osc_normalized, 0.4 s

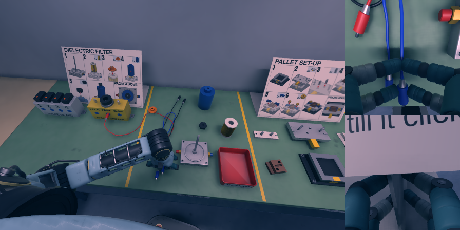R 104 -748 308, 7 -100 -2, -85 -5 -52, 0, tips 19 -9 130, 19 4 131, -19 7 130, -19 -5 131. L 340 120 29, 8 1 -100, 16 -99 0, 0, tips 19 5 110, 19 -7 110, -19 -12 108, -19 13 108. Base. Camera 123 18 664, 59 17 -79, 28 -96 0

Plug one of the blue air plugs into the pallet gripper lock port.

[0.002, 0.000, 0.000, 0.000, 0.000, 0.000, 1.00, 0.000, 0.000, 0.000, 0.000, 0.000, 0.000, 0.000, 0.000, 0.000, 0.000, 0.000, 0.000, 0.119, 0.292, 0.104, 0.034, 0.011, -0.699, 1.00, 0.000, 0.000, 0.000, 0.000, 0.000, 0.000, 0.000, 0.000, 0.000, 0.000, 0.000, 0.000, 0.000, 0.000, 0.000]
